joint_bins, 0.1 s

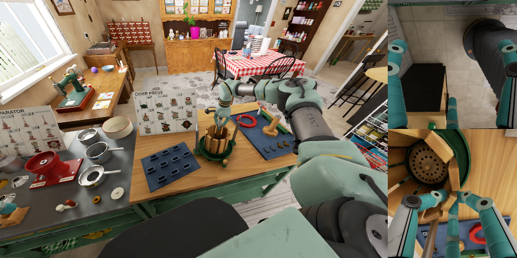R joints 96 45 -117 68 -100 83 -143, 584 -389 149, 1 2 -100, 75 -66 -1, 8, tips 0 -18 147, 8 6 147, -7 6 147. L joints 102 80 -69 131 -126 148 -73, 293 379 363, 0 0 -100, 36 -93 0, 142, tips 0 82 147, 71 -41 147, -71 -41 147. Torso joints 429. Base. Head -22 43. Camera 103 -30 669, 68 -27 -69, -37 -93 0

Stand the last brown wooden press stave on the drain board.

128 128 128 128 128 128 128 0 128 128 128 128 128 128 128 128 128 128 128 128 128 128 128 128 255 128 128 128 128 128 128 128 128 128 128 128 128 128 128 128
